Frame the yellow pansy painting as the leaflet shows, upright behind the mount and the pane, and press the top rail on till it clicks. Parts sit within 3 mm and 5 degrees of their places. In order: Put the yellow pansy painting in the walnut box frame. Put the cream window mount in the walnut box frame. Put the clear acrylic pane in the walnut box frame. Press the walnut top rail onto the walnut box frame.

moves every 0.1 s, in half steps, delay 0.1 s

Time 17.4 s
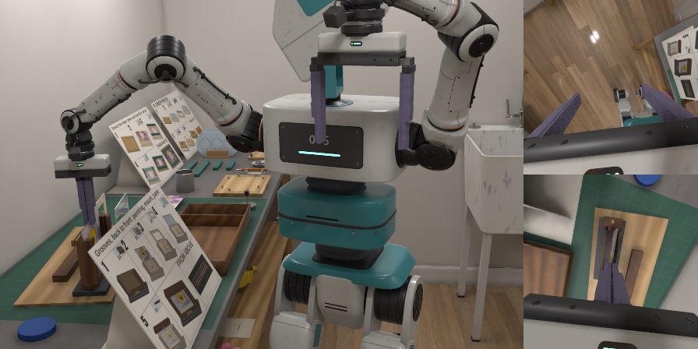C517 R384641612500600500400500500002e445536588 L537563485500600500412500547128e593523528

hold
hold
R500500500500500500528
hold
hold
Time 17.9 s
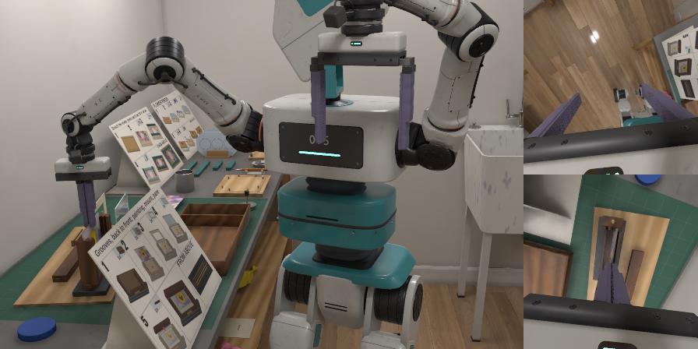C517 R384641612500600500400500500002e445536588 L537563485500600500412500547128e593523528

hold
hold
hold
R499496503
R498476507
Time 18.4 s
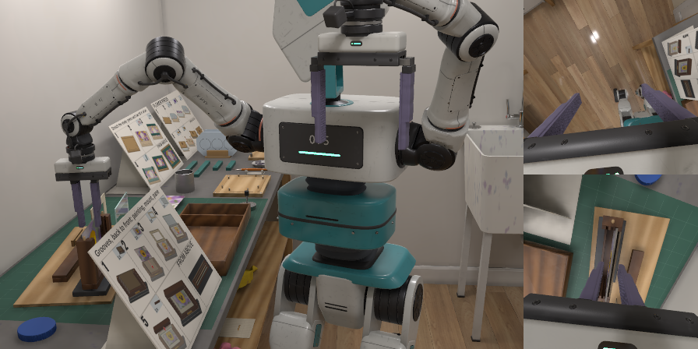C517 R384641612500600500400500500030e445536588 L537563485500600500412500547128e593523528

R497458518
R488466556e490482535
R482486596e464488560
R477500619e453498571
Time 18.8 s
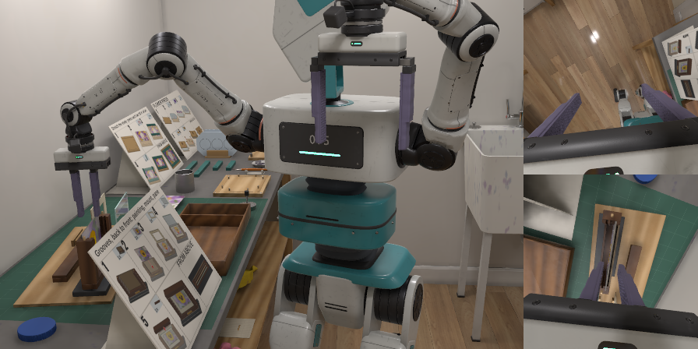C517 R382635620500600500400500500030e442533595 L538563484500600500412500547128e593523528

R477506625e451506576
R477510625e450512581
R477514625e453518582
R476516623e457524583
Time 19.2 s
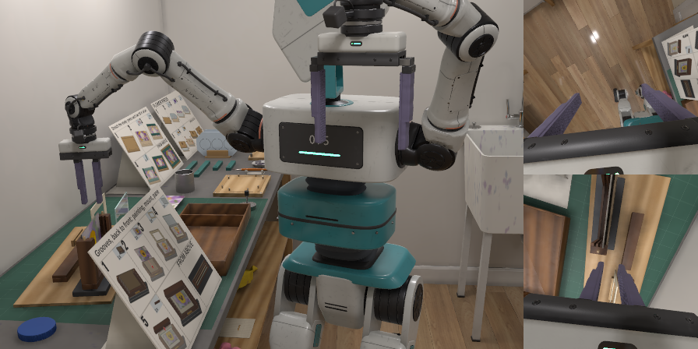C517 R377636647500600500400500500030e431535613 L537563485500600500412500547128e593523528

R477516619
R480514603
R485514585
R488522556
